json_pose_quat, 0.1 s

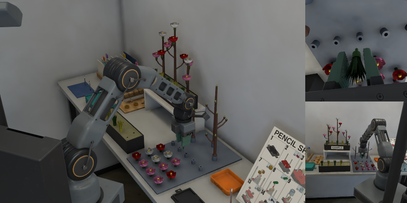R 495 -217 889, 0 -1 -100, -60 -80 0, 26. Camera -777 -683 1816, 79 37 -48, 41 -91 -3
{"arm": {"position": [0.495, -0.217, 0.889], "rotation": [0.003, 0.949, -0.314, 0.001], "gripper": 0.026}}

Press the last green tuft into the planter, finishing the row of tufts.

{"arm": {"position": [0.490, -0.174, 0.909], "rotation": [0.000, 0.951, -0.310, -0.002], "gripper": 0.000}}
